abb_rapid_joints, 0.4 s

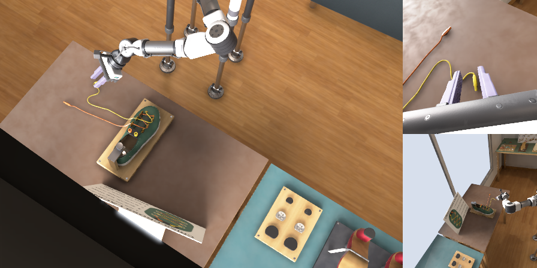R joints -49 103 114 127 142 36 -70, 728 -151 29, 55 -43 -72, -63 -78 -2, 30. Torso joints 631. Base. Camera 1322 504 1699, -34 -10 -93, -48 87 8
MoveAbsJ [-48.9,102.6,114.4,127.1,142.2,36.1,-70.1], vmax, fine, tool0;
g_MoveTo 30.3;
Set_torso [630.6];
Set_base [0.0,0.0,0.0];

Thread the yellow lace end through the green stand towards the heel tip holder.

MoveAbsJ [-47.8,103.6,116.0,125.8,140.2,32.2,-67.0], vmax, fine, tool0;
g_MoveTo 14.3;
